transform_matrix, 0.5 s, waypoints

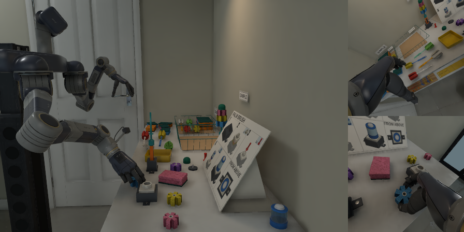R 443 -213 781, 32 25 -91, 61 -79 0, 50, tips 14 13 124, 24 79 125, 6 78 125, -9 40 66, -21 39 59. L 292 406 1070, 0 0 -100, -100 0 0, 96, tips 15 12 123, 21 -106 124, 4 -106 125, -13 -107 122, -28 -104 102. Base. Camera 572 -1153 1204, 3 98 -17, 100 -3 -2
right matrix: 0.723 0.610 0.325 0.443 0.557 -0.793 0.249 -0.213 0.409 0.001 -0.913 0.781; gripper: 0.050; thumb: 0.014 0.013 0.124; index: 0.024 0.079 0.125; middle: 0.006 0.078 0.125; ring: -0.009 0.040 0.066; little: -0.021 0.039 0.059
left matrix: 0.000 -1.000 -0.001 0.292 -1.000 0.000 -0.003 0.406 0.003 0.001 -1.000 1.070; gripper: 0.096; thumb: 0.015 0.012 0.123; index: 0.021 -0.106 0.124; middle: 0.004 -0.106 0.125; ring: -0.013 -0.107 0.122; little: -0.028 -0.104 0.102
base: 0.000 0.000 0.000

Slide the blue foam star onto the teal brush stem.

right matrix: 0.709 0.630 0.317 0.445 0.575 -0.776 0.257 -0.208 0.409 0.000 -0.913 0.817; gripper: 0.033; thumb: 0.015 0.021 0.124; index: 0.023 0.074 0.125; middle: 0.006 0.075 0.125; ring: -0.010 0.040 0.061; little: -0.020 0.039 0.056
left matrix: 0.000 -1.000 0.000 0.292 -1.000 0.000 -0.002 0.406 0.002 0.000 -1.000 1.071
